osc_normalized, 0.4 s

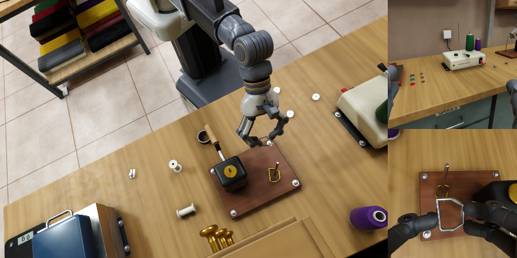R 721 -356 151, 47 -33 -82, -34 -92 18, 26, tips 0 -24 130, 12 19 131, -12 19 131. L 463 408 204, 80 -60 -7, -60 -79 -9, 126, tips 0 75 145, 12 -74 147, -12 -74 147. Camera 878 -541 779, -45 10 -88, 62 75 -23

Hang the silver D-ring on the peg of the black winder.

[0.226, -0.057, 0.131, 0.039, -0.279, -0.331, 0.83, 0.000, 0.000, 0.000, 0.000, 0.000, 0.000, 0.000, 0.000, 0.000, 0.000, 0.000, 0.000, 0.000, 0.000, 0.000, -1.00, 0.000, 0.000, 0.000, 0.000, 0.000, 0.000, 0.000, 0.000, 0.000]
